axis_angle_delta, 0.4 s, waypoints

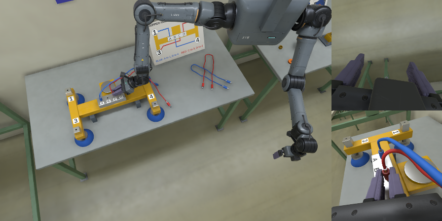R 238 -788 184, 19 -85 -49, -98 -22 0, 15. L 618 177 137, 0 0 -100, 0 -100 0, 94. Base. Camera 911 -497 1335, -43 1 -90, 1 100 1

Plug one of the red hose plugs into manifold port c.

right position: 0.0 0.1 -0.8; rotation: 0.81 0.25 -0.53 1.1; gripper: 0.0
left position: 0.0 0.0 0.0
base: 0.0 0.0 0.0
